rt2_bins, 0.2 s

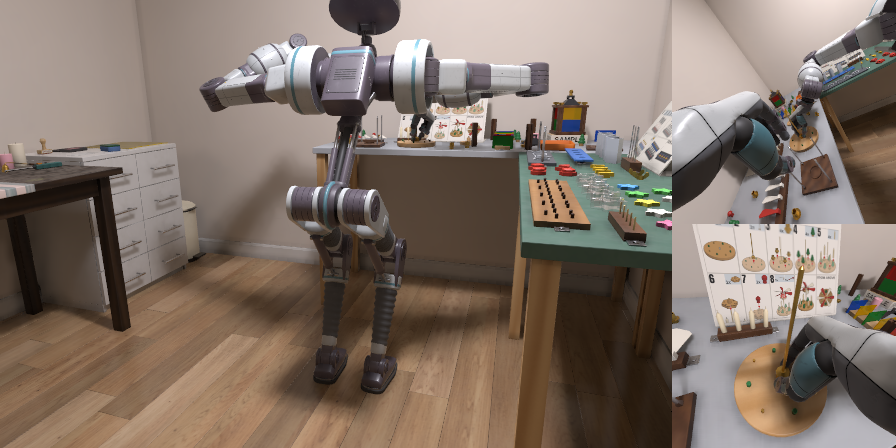R 666 -99 840, 24 35 -91, 82 -57 0, 9, tips 22 38 152, 24 77 154, 9 56 79. L 572 241 1088, 7 -37 -93, -19 91 -38, 32, tips 21 -32 153, 30 -84 155, 6 -84 154. Base. Camera -1533 -490 1032, 91 33 -26, 33 -94 -2

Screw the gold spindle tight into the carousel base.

0 128 128 129 128 128 128 255 128 122 130 127 133 130 128 128 128 128 128 128 128 128 128 188 128 128 128 128 128 128 128 128 128 128 128 128
